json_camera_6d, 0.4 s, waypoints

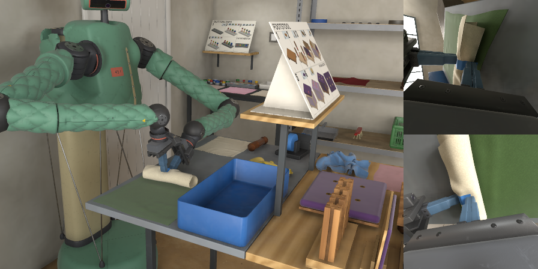R -140 124 1440, 7 90 43, -46 41 -79, 0. L -117 137 1489, -41 72 -55, 24 67 70, 0. Base. Camera 1385, 2 -96 -28
{"right": {"position": [-0.140, 0.124, 1.440], "rotation": [0.885, 0.141, -0.444, -0.461, 0.408, -0.788], "gripper": 0.000}, "left": {"position": [-0.117, 0.137, 1.489], "rotation": [-0.879, -0.154, 0.451, 0.241, 0.673, 0.700], "gripper": 0.000}, "base": [0.000, 0.000, 0.000]}

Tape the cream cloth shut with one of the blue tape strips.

{"right": {"position": [-0.140, 0.127, 1.442], "rotation": [0.885, 0.143, -0.443, -0.461, 0.409, -0.788], "gripper": 0.000}, "left": {"position": [-0.118, 0.137, 1.489], "rotation": [-0.879, -0.151, 0.451, 0.243, 0.673, 0.698], "gripper": 0.005}, "base": [0.000, 0.000, 0.000]}
